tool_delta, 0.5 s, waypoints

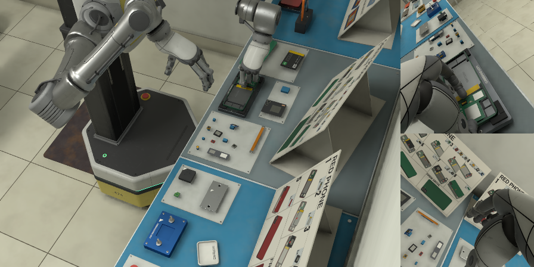R -101 994 1010, -1 100 0, 91 1 -42, 104, tips 9 -10 133, 25 112 135, 7 113 135, -11 113 131. L 76 1269 1255, -3 99 10, 42 -7 91, 23, tips 15 -24 122, 17 -78 124, 7 -48 69, -11 -46 62. Camera 1292, -5 78 63, 100 7 0

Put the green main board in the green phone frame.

R500500500500500500500 L500500500500500500506t499505500i499495500m500501505r500501505
